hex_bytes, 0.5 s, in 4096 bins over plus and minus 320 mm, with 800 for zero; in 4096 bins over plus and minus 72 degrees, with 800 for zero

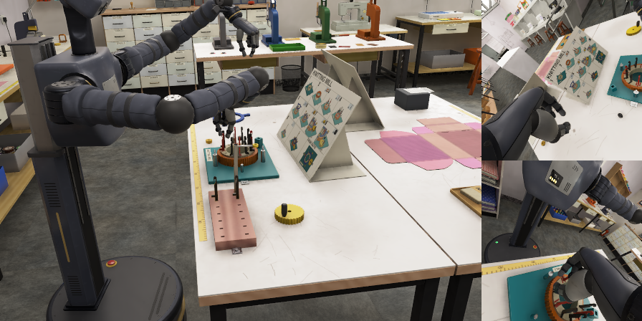R -70 486 1287, -7 100 3, -79 -8 60, 5, tips 15 32 125, 16 61 126, 6 44 74, -10 40 66, -21 39 59. L 18 312 1699, 0 100 0, -89 0 46, 5, tips 16 -32 124, 16 -61 125, 6 -44 74, -9 -40 65, -21 -39 59. Base. Camera 629, -1 41 91, 100 3 0

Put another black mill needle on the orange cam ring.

B3A7177FF7F67B5A97F38800800800800800800800800800800800800800800800800800800800800800F2D800800800800800800800800800800800800800800800800800800
